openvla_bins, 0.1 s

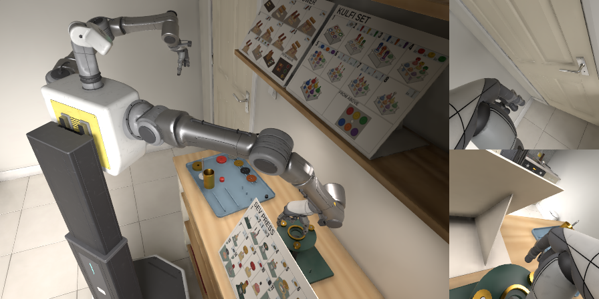R 256 301 1175, 0 81 59, -89 -28 37, 54, tips 11 4 134, 16 100 135, 6 47 80, -11 44 71. L -210 -414 1573, -1 81 59, -16 58 -80, 104, tips 9 10 133, 25 -112 135, 6 -113 135, -11 -113 131. Base. Camera 1083, 1 -81 -59

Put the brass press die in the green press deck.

122 120 144 128 106 112 104 128 128 128 128 125 128 128 128 128 128 128 128 128 128 128 128 128 128 255 128 128 128 128 128 128 128 128 128 128 128 128 128 128 128
